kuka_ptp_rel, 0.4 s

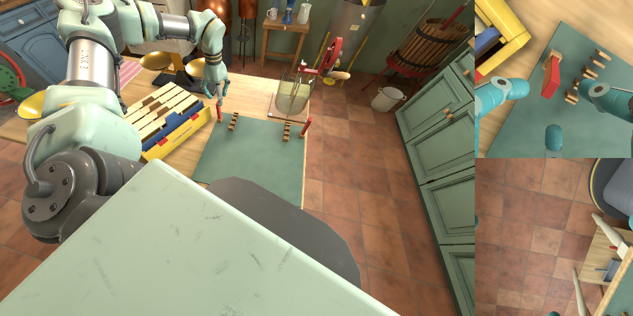R joints 128 88 -94 119 -145 165 52, 290 -460 1137, 0 0 -100, 0 100 0, 142, tips 0 -82 147, 71 41 147, -71 41 147. L joints 108 55 -123 86 -104 88 -11, 518 410 953, -1 0 -100, 98 -20 -1, 53, tips 0 34 146, 30 -17 146, -30 -18 147. Torso joints 383. Base. Head 32 59. Camera 82 36 1401, 43 27 -86, 53 -85 0

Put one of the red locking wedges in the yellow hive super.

L: PTP_REL {A1 -3.00, A2 0.10, A3 0.67, A4 -0.08, A5 -0.38, A6 -3.26, A7 1.66}
L: GRIP(39.6)
L: SET_thumb({thumb_x 0.0, thumb_y -2.9, thumb_z -0.5})
L: SET_index({index_x -3.0, index_y 1.0, index_z -0.5})
L: SET_middle({middle_x 3.6, middle_y 2.0, middle_z -1.0})
